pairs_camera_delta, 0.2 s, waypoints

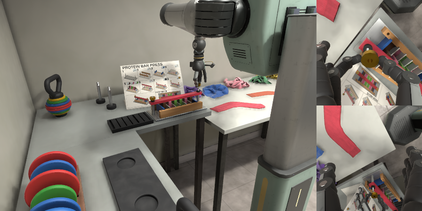R 494 -237 1230, 4 92 40, -8 40 -91, 126, tips 0 -76 145, 23 74 147, 0 74 147, -23 74 147. L 247 -137 1290, 5 92 39, -48 37 -79, 28, tips 0 25 144, 23 -78 145, 0 -21 146, -23 -78 145. Base. Camera 548, -4 -92 -39

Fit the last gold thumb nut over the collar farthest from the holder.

R: position x=+0 y=-1 z=+0 grip=-1 thumb thumb_x=+0 thumb_y=+1 thumb_z=+0 index index_x=+0 index_y=-1 index_z=+0 middle middle_x=+0 middle_y=-1 middle_z=+0 ring ring_x=+0 ring_y=+0 ring_z=+0 | L: position x=+0 y=-1 z=+0 rotation rx=-1.3 ry=-24.8 rz=-10.6 grip=-15 thumb thumb_x=+0 thumb_y=-10 thumb_z=-3 index index_x=+0 index_y=+0 index_z=+0 middle middle_x=+0 middle_y=+15 middle_z=-5 ring ring_x=+0 ring_y=+0 ring_z=+0 | base forward=+0 left=+0 turn_left=+0.0
